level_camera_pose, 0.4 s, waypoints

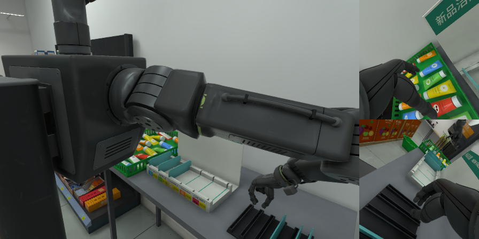R 265 434 532, 0 100 2, -70 -1 72, 15, tips 13 26 104, 20 53 105, 6 53 106, -8 34 55, -18 33 50. L -154 322 982, -2 100 -1, -53 -2 -85, 81, tips 13 11 103, 20 -89 104, 5 -89 105, -9 -33 56, -18 -32 50. Base. Camera 535, 0 28 96, 100 -1 0
R566609383500600502430499572015t500500500i500500500m500500500r500500500l500500500 L461580496498600499447498415081t500500500i500500500m500500500r500500500l500500500 B500500500

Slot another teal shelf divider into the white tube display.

R577612372499600500429499570015l499500499 L461581496
